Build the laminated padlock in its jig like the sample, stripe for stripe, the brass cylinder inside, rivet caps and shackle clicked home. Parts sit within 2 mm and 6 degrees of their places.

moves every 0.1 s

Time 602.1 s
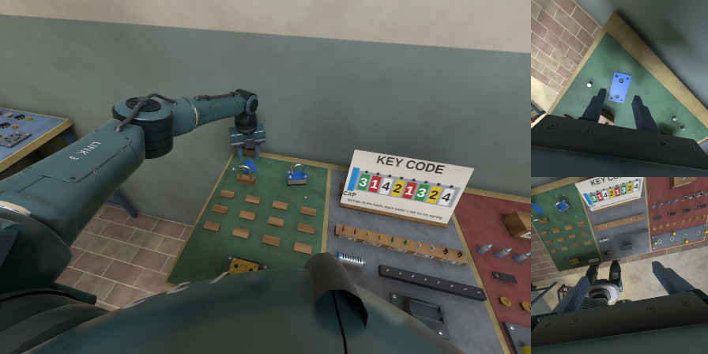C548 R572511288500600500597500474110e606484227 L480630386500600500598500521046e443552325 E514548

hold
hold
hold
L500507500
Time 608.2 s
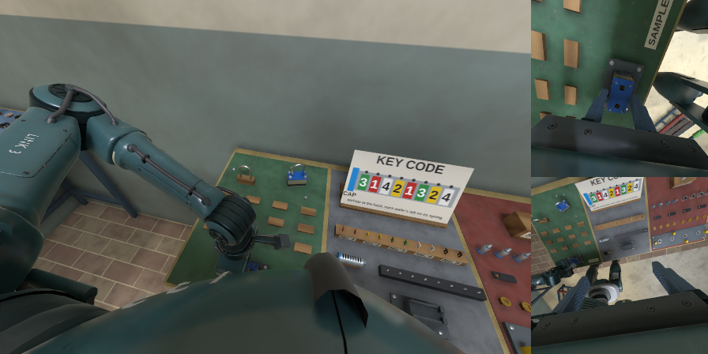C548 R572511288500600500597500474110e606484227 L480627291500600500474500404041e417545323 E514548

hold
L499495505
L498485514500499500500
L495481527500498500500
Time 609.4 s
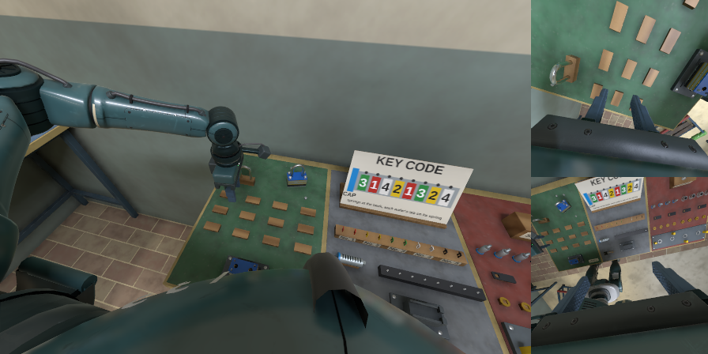C548 R572511288500600500597500474110e606484227 L472616341500600500487500401041e405535319 E514548

L491494555500495500500e511497505
L491496555501495500500
L491500556501495500500
L490510553500496500500
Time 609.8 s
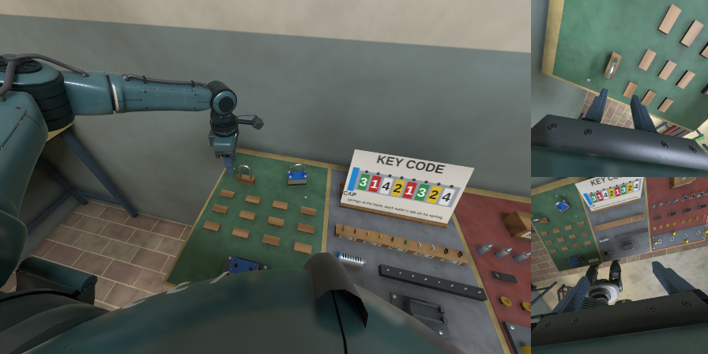C548 R572510288500600500597500474110e606484227 L468615365500600499494499400041e411535321 E514548

L491523550501496500500
L493531542501496500500
L495533533501497500500
L496525521
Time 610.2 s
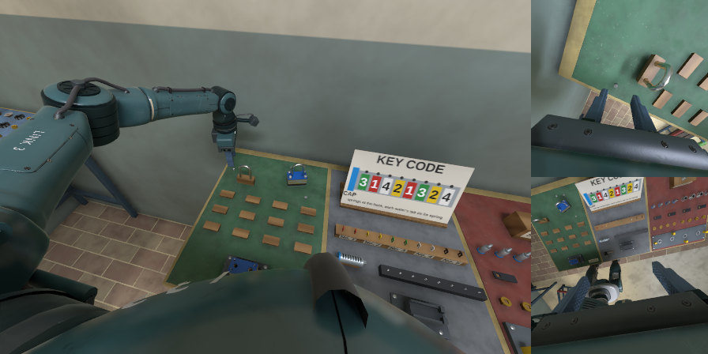C548 R572510288500600500597500474110e606483227 L466625380500600499499499400041e423545324 E514548

L498513510
hold
hold
hold
hold
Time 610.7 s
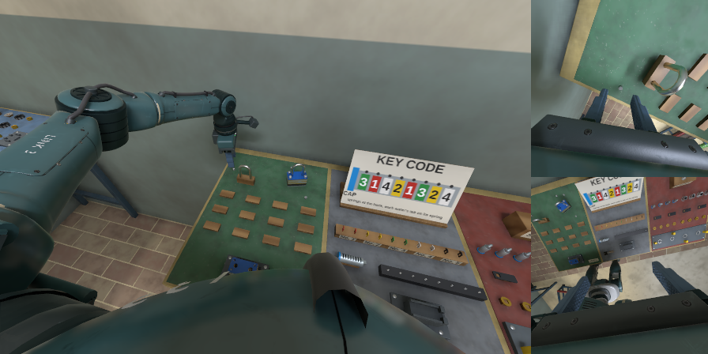C548 R572510288500600500597500474110e606484227 L465628383500600500499500400041e425547325 E514548

L501507499500499500480
L501515499e506505500
L501519499
L500518500
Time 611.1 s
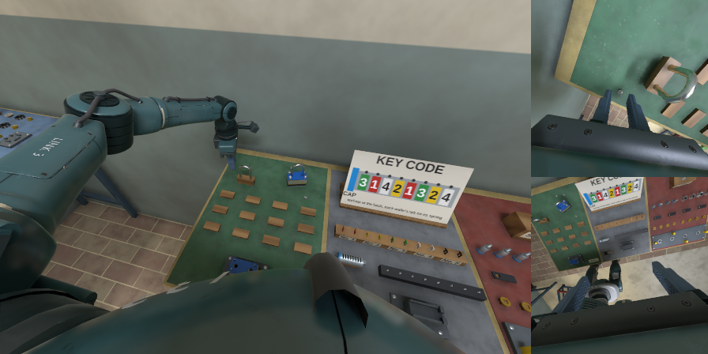C548 R572511288500600500597500474110e606484227 L466633383500600500500500400027e427550325 E514548

L500515499
L500509500
L500504500
hold
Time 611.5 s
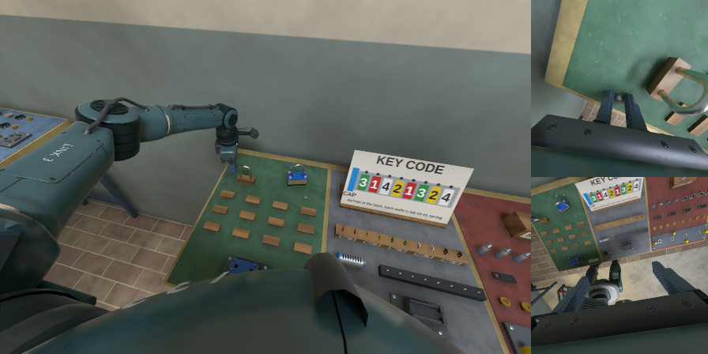C548 R572511288500600500597500474110e606484227 L466638382500600500500500400021e429552324 E514548

hold
L500500500500500500479
hold
hold
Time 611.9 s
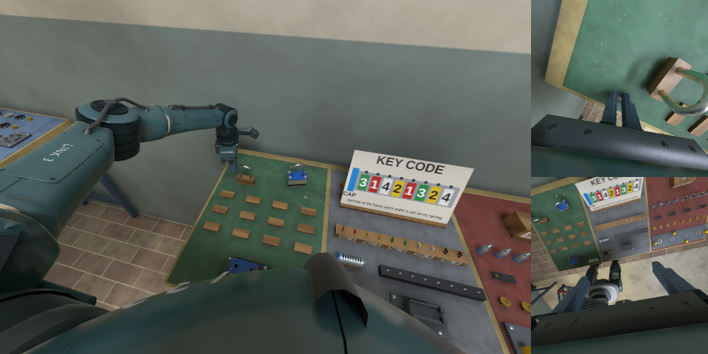C548 R572511288500600500597500474110e606484227 L466638382500600500500500400010e429552324 E514548

hold
hold
hold
L500494499
L501485496500498500500
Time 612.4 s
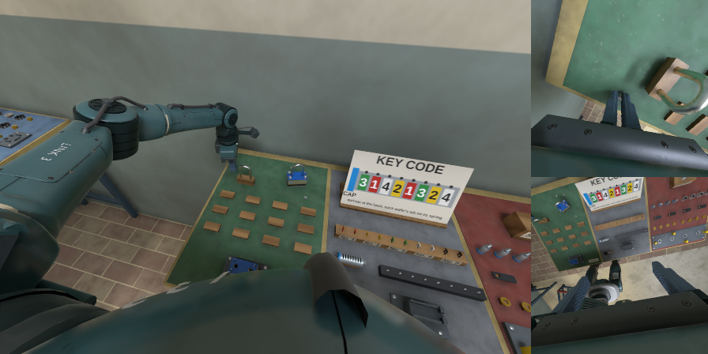C548 R572511288500600500597500474110e606484227 L466637382500600500500500400008e428552324 E514548

L502472491500496500500
L504461484500493500500
L505456476500491500500e474468497
L507457469499489500500e476468496
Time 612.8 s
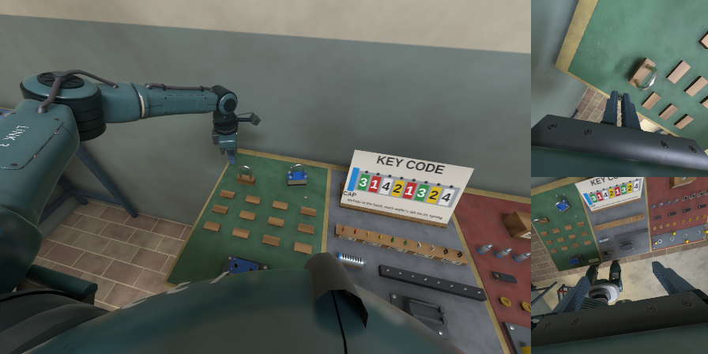C548 R572511288500600500597500474110e606483227 L468620374500600501511501401008e419541324 E514548

L509468461499488500500
L512485454499488500500
L513500448499487500500
L514505446499486500500e491494496
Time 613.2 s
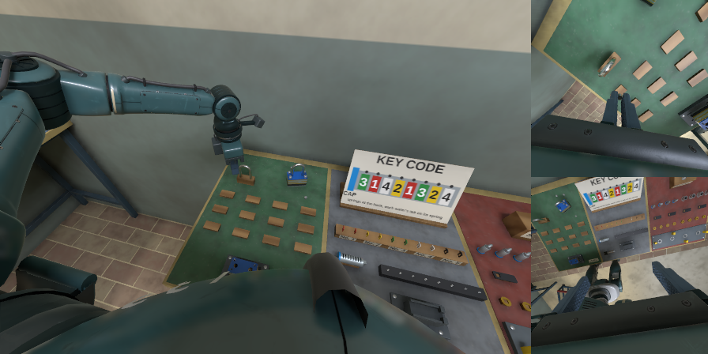C548 R572510288500600500597500474110e606483227 L472614354500600501529501404008e410534321 E514548

L514507446499486500500
L513507447499486500500
L513508446499486500500
L513508446499486500500
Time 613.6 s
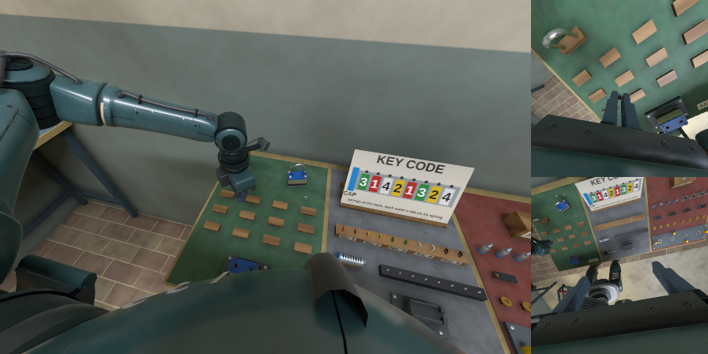C548 R572510288500600500597500474110e606483227 L478617331500600500548501412008e409534320 E514548

L514507446499487500500
L514507447500487500500e513504506
L514507447500488500500e517506507
L514507447500489499500e521510507
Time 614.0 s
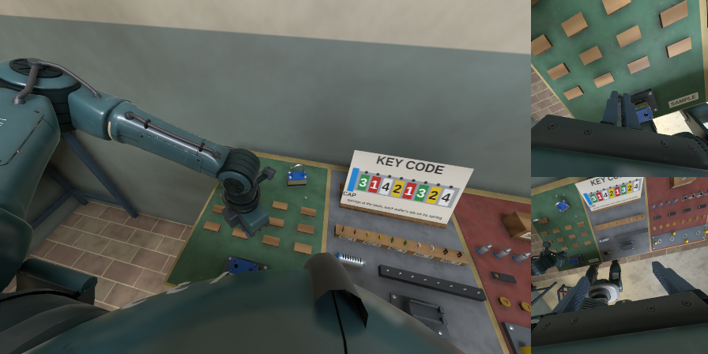C548 R572511288500600500597500474110e606483227 L483620308500600501563501422008e414536323 E514548

L512507450499490500500e524514507
L511506457499492500500e525514506
L508504469499495500500e520511504
L503501486e509505501
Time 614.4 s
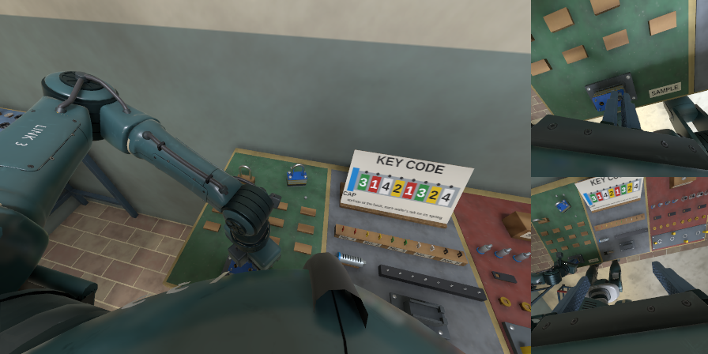C548 R572511288500600500597500474110e606483227 L487622292500600500570500429008e424542325 E514548

L500501497e502501500
hold
hold
hold
hold
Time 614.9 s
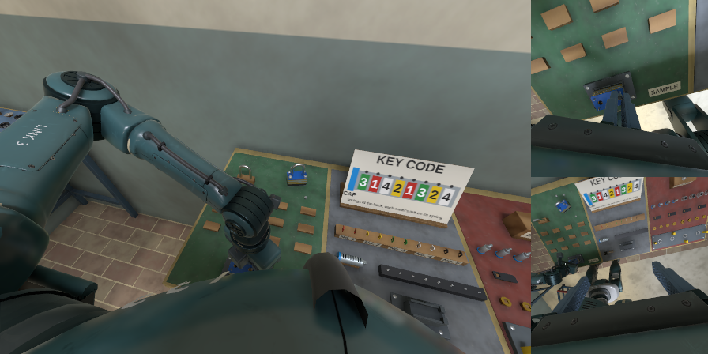C548 R572511288500600500597500474110e606484227 L487622292500600500570500429008e424542325 E514548

hold
L501501501
L501503501
L501504501
L500504500
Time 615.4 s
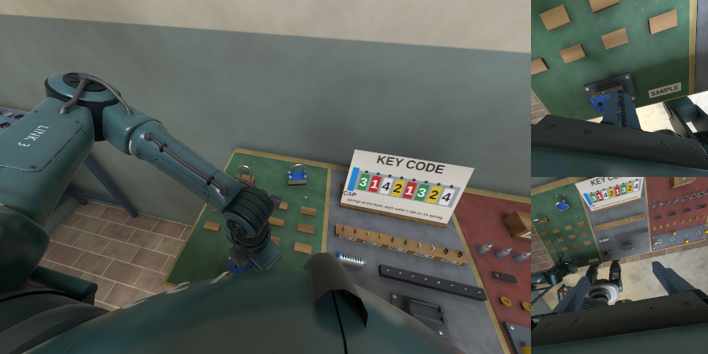C548 R572511288500600500597500474110e606484227 L487623293500600500570500429008e425542325 E514548

L500505500
L500505500
hold
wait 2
L500504500
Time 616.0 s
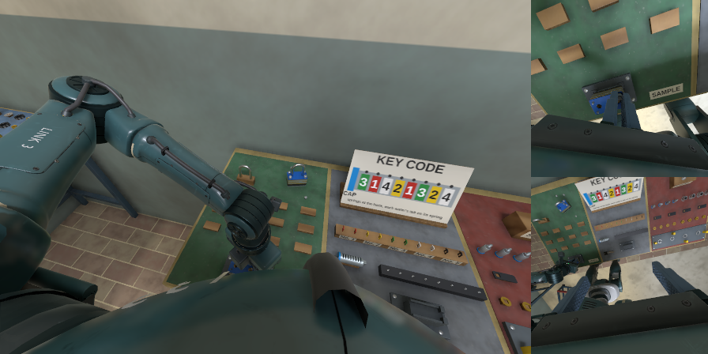C548 R572511288500600500597500474110e606484227 L487625293500600500570500429008e425543325 E514548

L500507500
L500507500
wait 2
L500504500
L500501500
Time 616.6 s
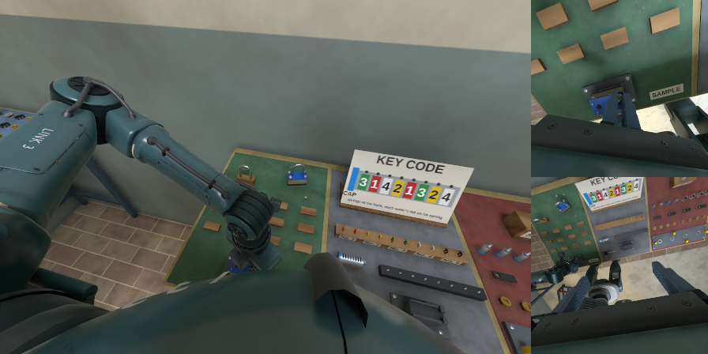C548 R572511288500600500597500474110e606484227 L487625293500600500570500429008e425544325 E514548

L500500500
L500499500
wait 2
L500499500500500500513
hold
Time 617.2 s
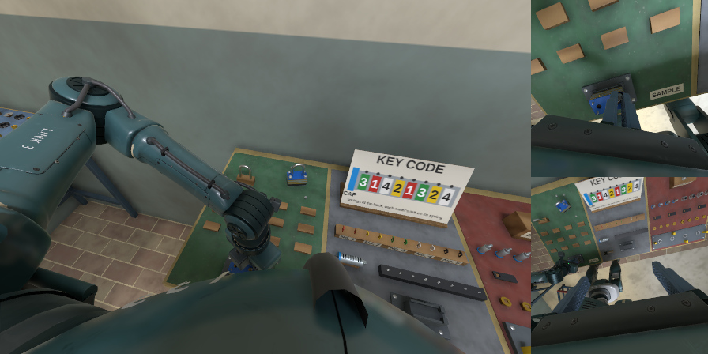C548 R572510288500600500597500474110e606483227 L487625292500600500570500429009e425544325 E514548

hold
hold
L503496504500499500500
L508489511500497500500
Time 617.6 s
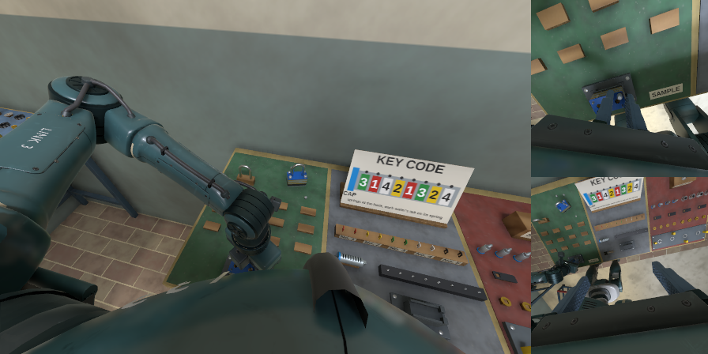C548 R572511288500600500597500474110e606484227 L488624293500600500570500429021e425543325 E514548

L515489522500495500500
L523497534500492500500
L528503542500490500500e516498503
L529506544500488500500
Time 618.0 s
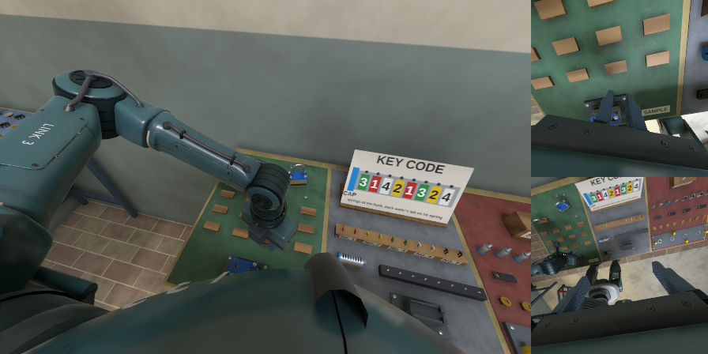C548 R572511288500600500597500474110e606484227 L497622306500600499578500437021e429541326 E514548

L529506545501487500500
L529506544501487499500
L529506544500487499500
L530506544500487500500e528508499
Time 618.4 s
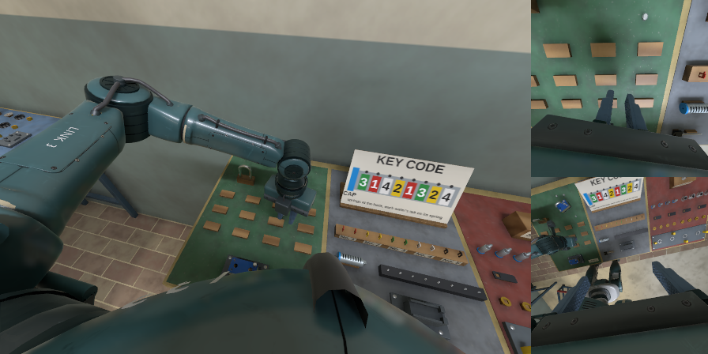C548 R572511288500600500597500474110e606484227 L509625325500600500588500453021e439545326 E514548

L530506545500487500500e533507498
L530506544501488499500e534509496
L527506541501490499500e536510495
L523505536501493500500
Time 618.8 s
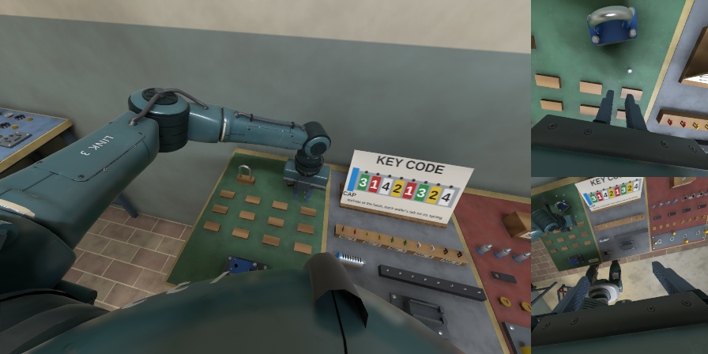C548 R572511288500600500597500474110e606484227 L522627343500600499595500469021e453548325 E514548

L517503525501495500500
L508501512
hold
hold
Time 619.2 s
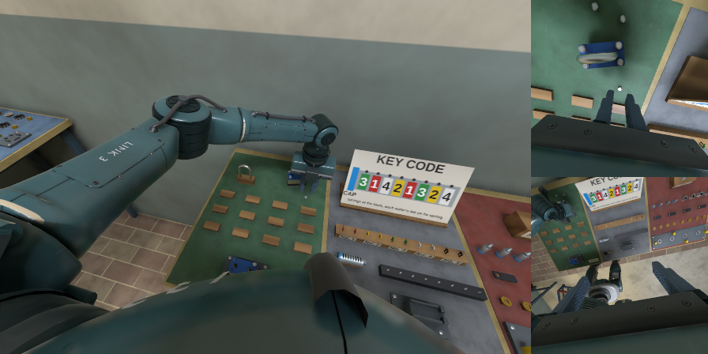C548 R572510288500600500597500474110e606483227 L526628350500600500596500474021e460550323 E514548

hold
hold
L500508500
L500515500
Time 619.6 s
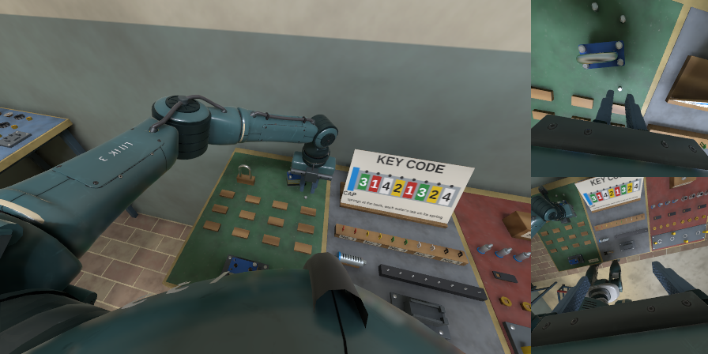C548 R572510288500600500597500474110e606483227 L526628350500600500596500474021e460550323 E514548

L500519499
L501517500
L500514500
L500509501
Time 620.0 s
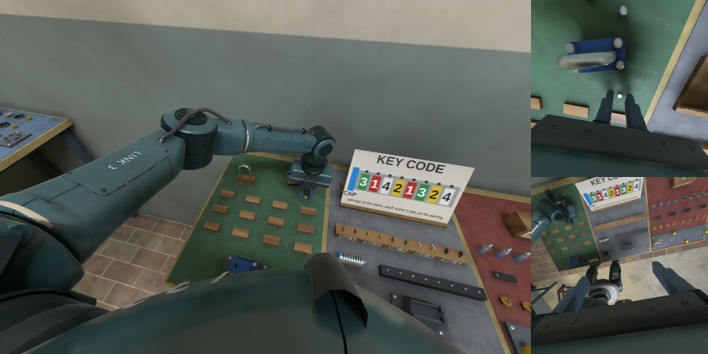C548 R572510288500600500597500474110e606483227 L526636350500600500596500473021e462555321 E514548

L500505500
hold
hold
hold
L500500500500500500479
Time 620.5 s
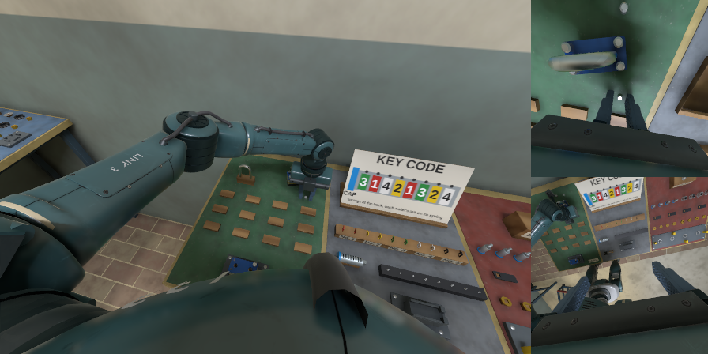C548 R572510288500600500597500474110e606483227 L526638349500600500596500473021e462556321 E514548

hold
hold
hold
hold
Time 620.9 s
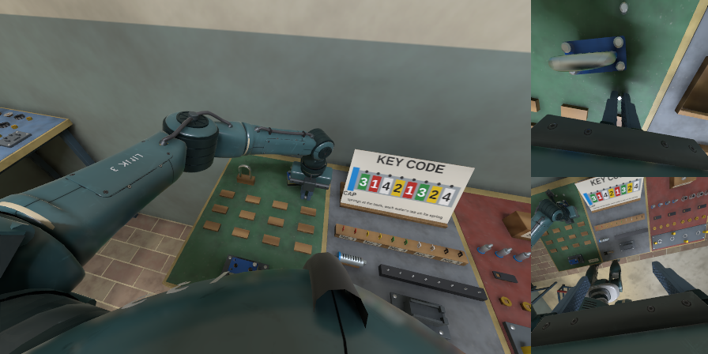C548 R572510288500600500597500474110e606483227 L526638349500600500596500473008e462556321 E514548

hold
L498496498
L493490493
L485486485
L476487475e465485510
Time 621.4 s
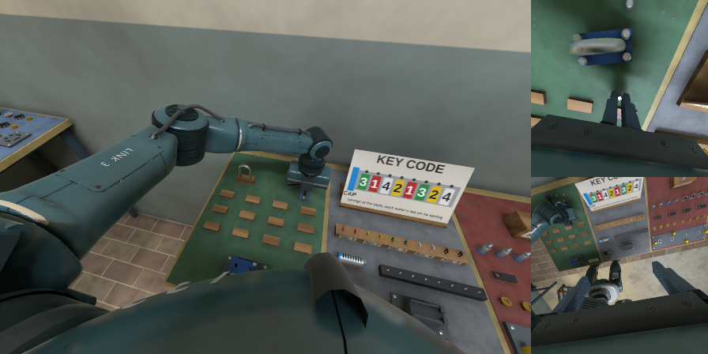C548 R572510288500600500597500474110e606483227 L523634346500600501596500473008e457553323 E514548

L470488468e461483509
L467489464e459485506
L465490462e462486504
L465490462
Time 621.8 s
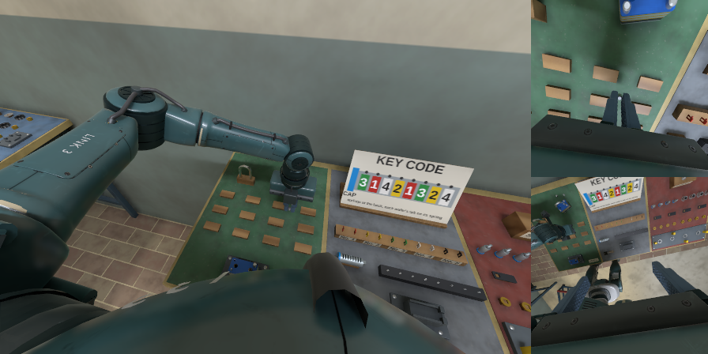C548 R572511288500600500597500474110e606484227 L510629332501600501596500473008e440546326 E514548

L465490462
L465490463
L465490463
L465490463
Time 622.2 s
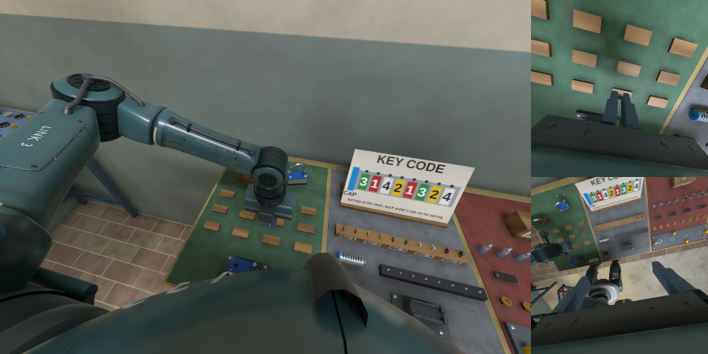C548 R572510288500600500597500474110e606483227 L495624316500600501596500473008e425542325 E514548

L465490463e470491493
L465491463
L469495466
L473501470
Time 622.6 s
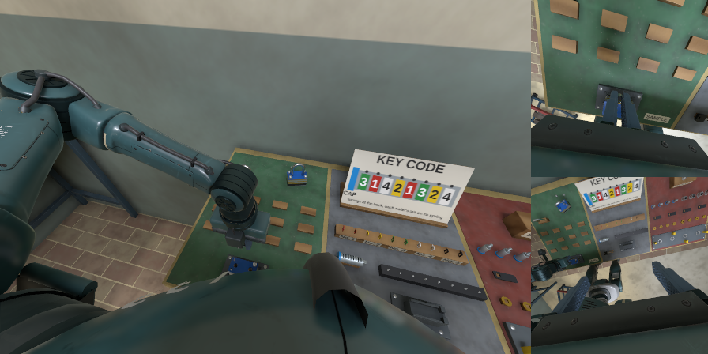C548 R572510288500600500597500474110e606483227 L480620301501600500596500474008e412540322 E514548

L482504479
L492503491
hold
L500500501
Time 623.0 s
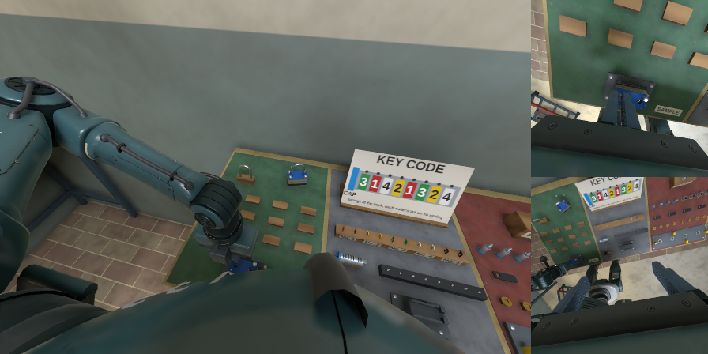C548 R572510288500600500597500474110e606483227 L475621296500600500596500474008e409542320 E514548

hold
hold
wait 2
L500502500
L500505500
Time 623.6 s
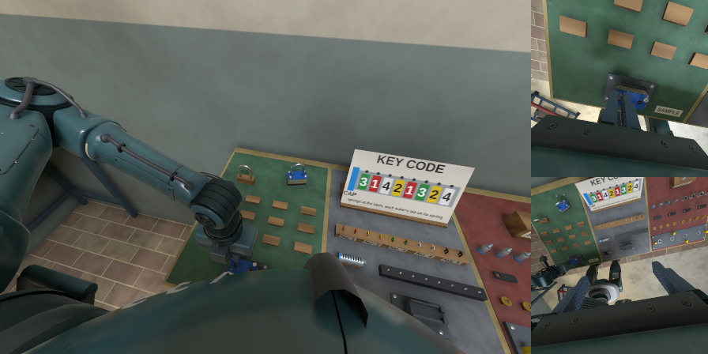C548 R572510288500600500597500474110e606483227 L475622296500600500596500473008e409542320 E514548

L500506500
L500505500
L500504500
L500504500
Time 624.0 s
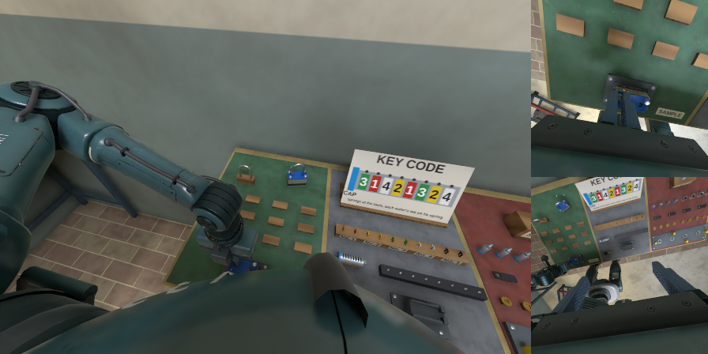C548 R572510288500600500597500474110e606483227 L475624296500600500596500473008e409543320 E514548

hold
hold
hold
Re502496499 L500504500
L500507500
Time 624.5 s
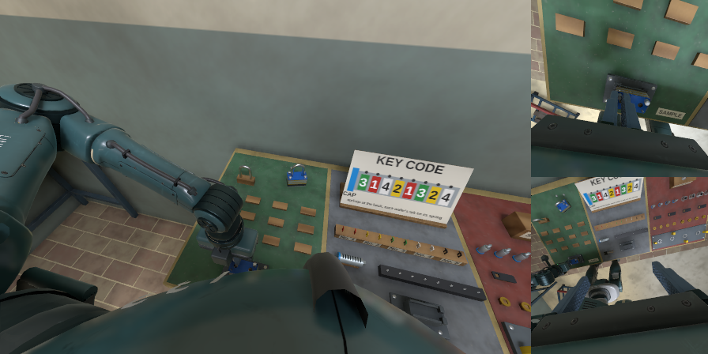C548 R572511288500600500597500474110e606484227 L475626296500600500596500473008e409545320 E514548

hold
hold
hold
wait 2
L500504501
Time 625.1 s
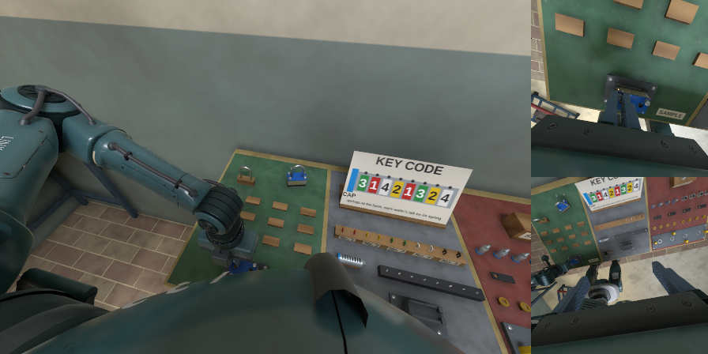C548 R572512288500600500597500474110e606484227 L475626296500600500596500473008e409545321 E514548

L500501501
L500500501
L500499500
hold
hold
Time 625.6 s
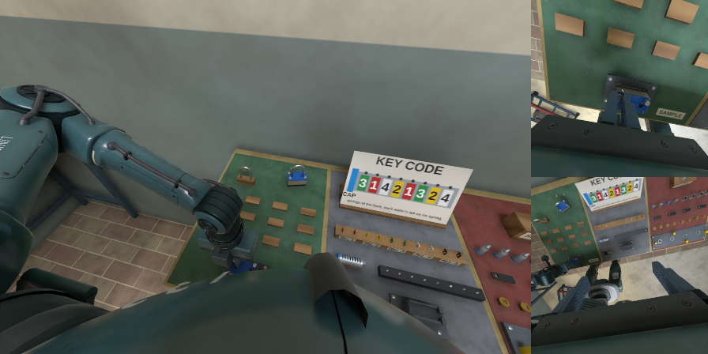C548 R572512288500600500597500474110e606484227 L475626296500600500596500473008e409544320 E514548

L500499501500500500513
hold
L500499500
hold
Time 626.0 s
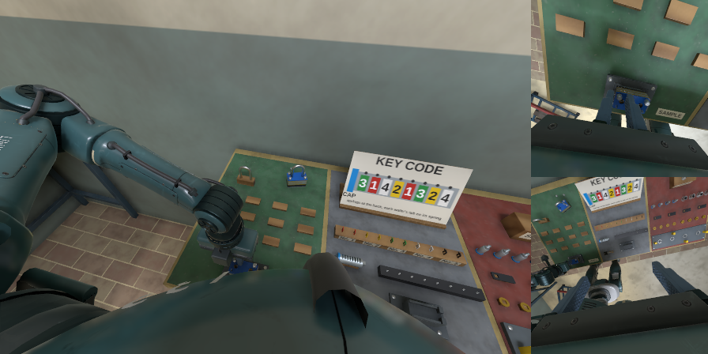C548 R572512288500600500597500474110e606484227 L475626296500600500596500474021e409544320 E514548

L499496504
L496490512
L493490525
L490495539
